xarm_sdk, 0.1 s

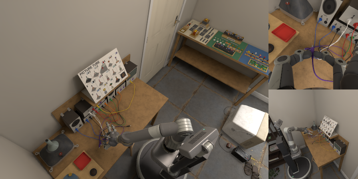R 511 356 153, 65 26 -71, 48 -87 12, 4, tips 0 -17 158, 30 126 155, 0 11 160, -30 126 156. Camera 117 593 1460, 33 -49 -81, -77 -63 7
arm.set_servo_cartesian([510.8, 356.0, 153.3, 170.3, -43.6, 35.6])
arm.set_gripper_position(23)
arm.move_thumb(0.0, -16.7, 158.0)
arm.move_index(30.3, 126.2, 155.2)
arm.move_middle(0.0, 10.8, 159.9)
arm.move_ring(-30.3, 126.0, 155.6)

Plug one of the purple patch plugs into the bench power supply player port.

arm.set_servo_cartesian([509.2, 352.8, 179.0, 169.9, -45.2, 32.8])
arm.set_gripper_position(0)
arm.move_thumb(0.0, 5.4, 142.2)
arm.move_index(30.3, 125.8, 155.7)
arm.move_middle(0.0, -22.8, 132.6)
arm.move_ring(-30.3, 126.1, 155.4)
